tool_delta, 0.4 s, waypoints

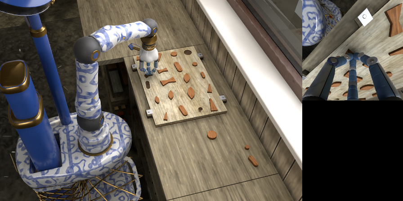R -15 1100 1157, -1 100 0, 84 1 55, 0, tips 0 -7 147, 8 5 148, -6 4 148. Base. Camera 1943, 0 75 66, 100 0 0

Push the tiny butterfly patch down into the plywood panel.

R500500520500500500512t500517490i479488485m521487484 B500500500
